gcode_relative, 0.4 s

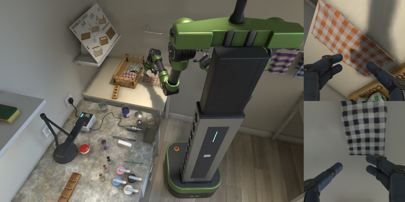R 501 -53 289, 96 -26 -11, 11 -3 99, 45, tips 0 -32 145, 12 31 147, -12 30 147. L 523 375 88, 21 -17 -96, -27 93 -23, 46, tips 0 32 146, 12 -31 147, -12 -31 147. Base. Camera -855 403 1219, 68 -2 -73, -2 -100 0

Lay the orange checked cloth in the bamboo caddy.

T1 G91 G1 X0.0 Y0.0 Z0.0 A0.0 B0.0 C0.0 S45.5
T2 G91 G1 X6.4 Y-14.7 Z-2.7 A4.0 B3.3 C-10.9 S48.0
T2 M100 (thumb) 0.0 1.0 0.0
T2 M100 (index) 0.0 -1.5 0.0
T2 M100 (middle) 0.0 -1.6 0.0
